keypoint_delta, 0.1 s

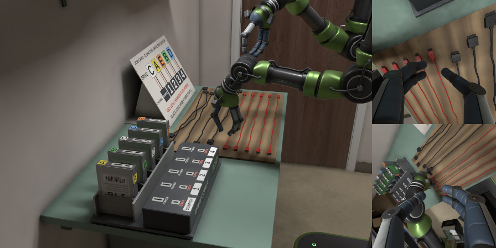R 213 365 1356, -33 93 -18, 71 37 60, 32, tips 0 -25 145, 12 24 147, -12 24 147. L 131 618 1267, 2 100 -6, -76 6 65, 28, tips 0 23 145, 12 -22 146, -12 -22 146. Base. Camera 690, -1 43 90, 100 2 0

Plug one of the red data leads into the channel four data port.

R500500500497499497503502502t500500501i500501500m500501500 L501509500495500505502500499t500502501i500499500m500499500 B500500500
